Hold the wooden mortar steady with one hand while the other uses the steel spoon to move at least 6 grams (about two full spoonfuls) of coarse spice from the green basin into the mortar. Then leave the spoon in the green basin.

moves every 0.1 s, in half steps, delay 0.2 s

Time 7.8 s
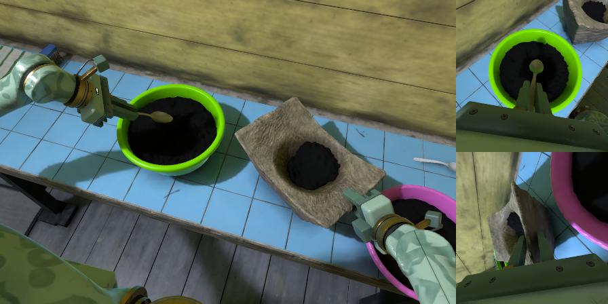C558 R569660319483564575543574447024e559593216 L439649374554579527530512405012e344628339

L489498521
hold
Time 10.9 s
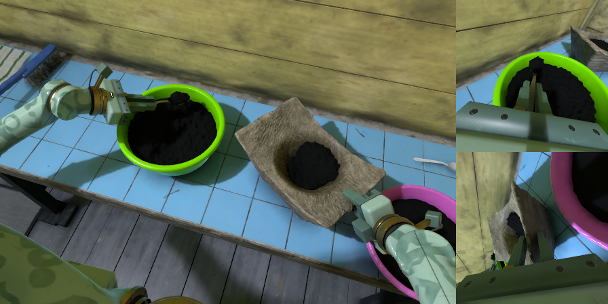C558 R569660319483564575543574447024e559593216 L450658386577551539539510409012e346645329

hold
L511482494
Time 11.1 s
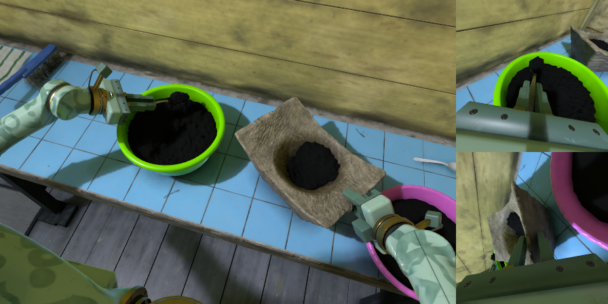C558 R569660319483564575543574447024e559593216 L449658386577551539539510409012e346645329

L521464488500502500500
L531454480
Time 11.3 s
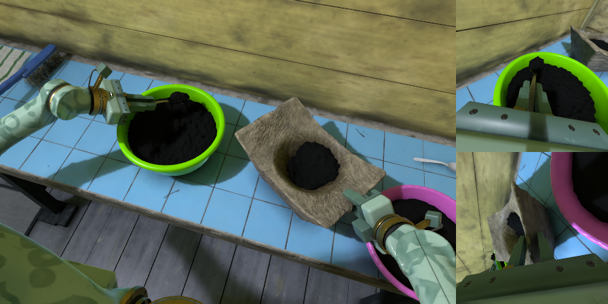C558 R569660319483564575543574447024e559593216 L450658386577551539539510409012e346645329

L540454475500504500500
L555462464500504500500
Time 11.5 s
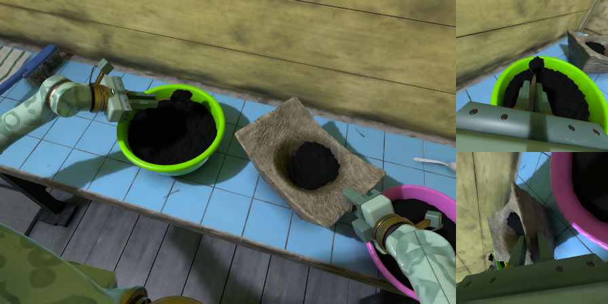C558 R569660319483564575543574447024e559593216 L454652383577551538538510408012e349644332

L569476455500504500500
L579486449500504500500
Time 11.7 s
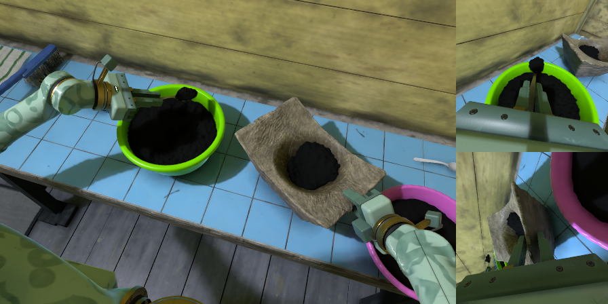C558 R569660319483564575543574447024e559593216 L457649381578551537537510408012e351643333

L582494446500506500500
L582498444498506501500
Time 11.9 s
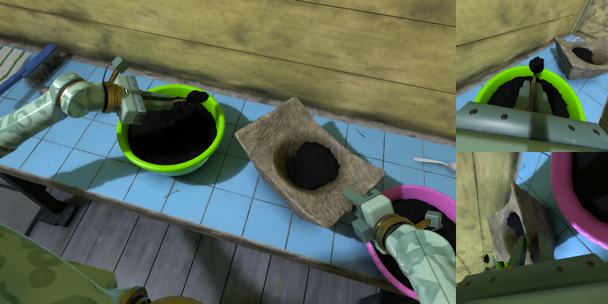C558 R569660319483564575543574447024e559593216 L468647374578551536536510407012e360643335

L583498443498506501500
L584496445501506502500e565474514
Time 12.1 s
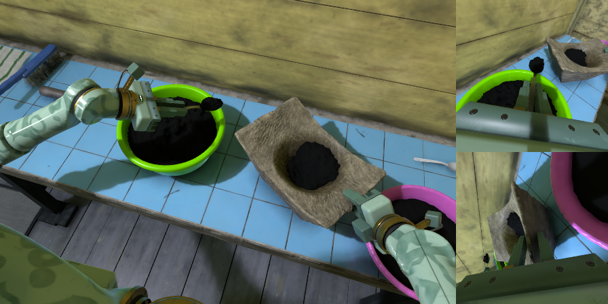C558 R569660319483564575543574447024e559593216 L477647368579552533533510406012e368643335

L583496443501506502500e556446530
L582496444e559434531
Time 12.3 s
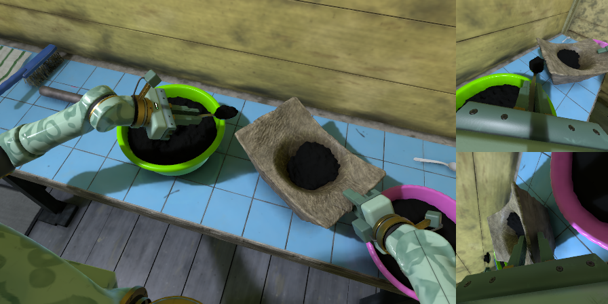C558 R569660319483564575543574447024e559593216 L484647363579552532532509406012e372643335

L582498444498504501500e567440520
L582500446496506501500e575460502
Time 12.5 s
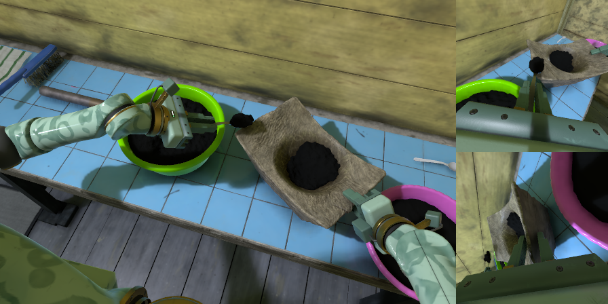C558 R569660319483564575543574447024e559593216 L496646356579553531530510405012e382634339

L580502447491506499500e577484484
L573506449484504497500
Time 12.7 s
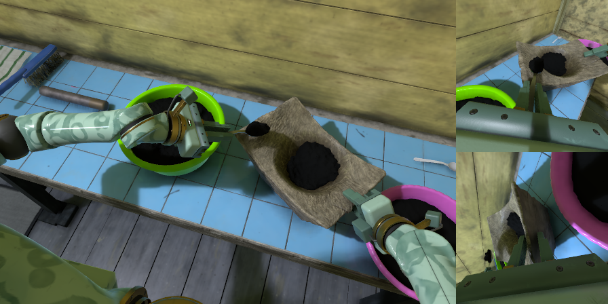C558 R569660319483564575543574447024e559593216 L505647350579554528528509404012e390629340

L566510454478502498500e561494475
L560516461469500497500e552484480
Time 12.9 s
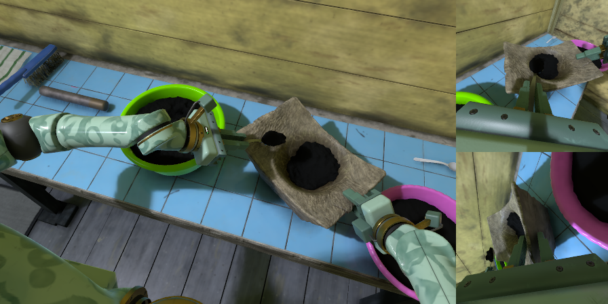C558 R569660319483564575543574447024e559593216 L511647346580554525527505404012e394629338

L552518463464498496500e545484483
L541514472462496495500e535494480
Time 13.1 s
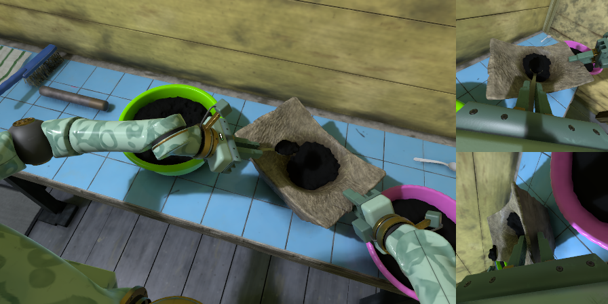C558 R569660319483564575543574447024e559592216 L520649340580557518526493404012e404627334

L531512480462494495500e528506479
L517506487463492497500e517510483
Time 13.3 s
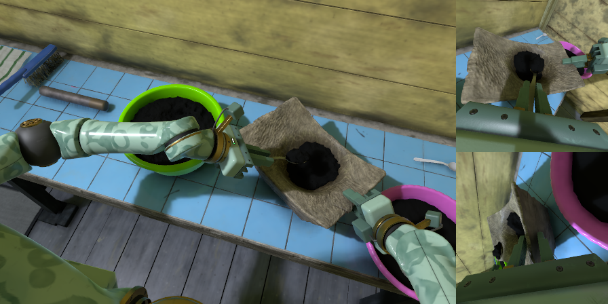C558 R569660319483564575543574447024e559592216 L525651336581558511528479406012e409626332

L504502494463492499500
L499500498461492499500
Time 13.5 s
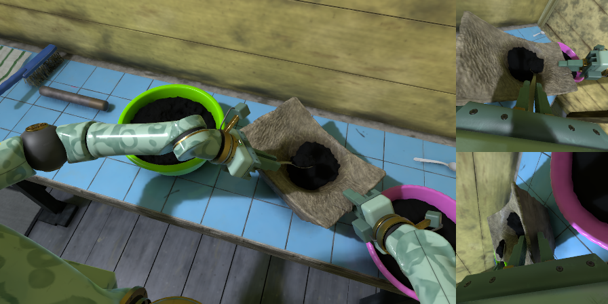C558 R569660319483564575543574447024e559592216 L527652335581558506529469410012e410627331

L500500500463490499500
L500500500463490499500
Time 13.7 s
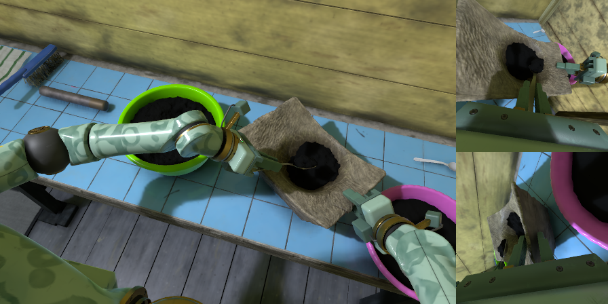C558 R569660319483564575543574447024e559592216 L527652335581559501532456416012e411628330

L499500498463490499500
L499500498463490499500
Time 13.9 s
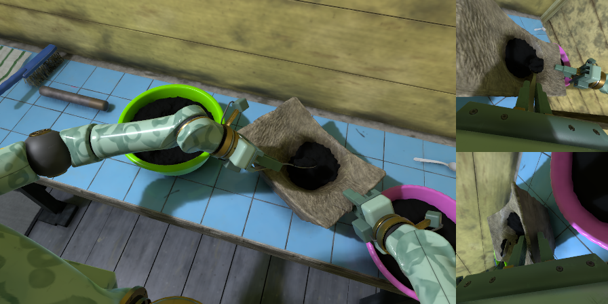C558 R569660319483564575543574447024e559592216 L527652335581558494536442427012e412629328

L500500500463490499500
L500500500463492499500
